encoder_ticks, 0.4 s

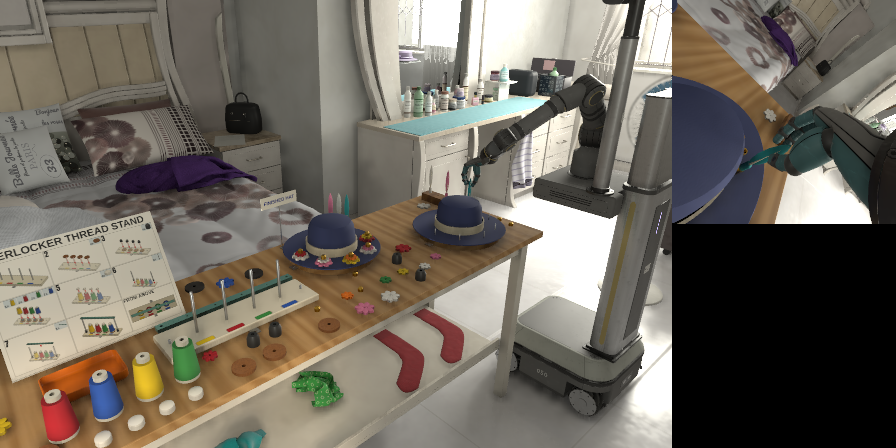R joints -106 40 -39 95 -22 44 94, 284 436 160, 6 1 -100, 100 -4 6, 14, tips 12 26 104, 20 53 105, 5 52 105. Torso joints 548. Base. Camera -788 1922 784, 72 -57 -40, -63 -78 -2
843,2506,1603,3125,1796,2554,3115,14,12,26,104,20,53,105,5,52,105,548,0,0,2048

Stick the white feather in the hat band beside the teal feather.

853,2458,1593,3115,1789,2588,3074,18,13,23,104,21,55,105,5,54,105,548,0,0,2048
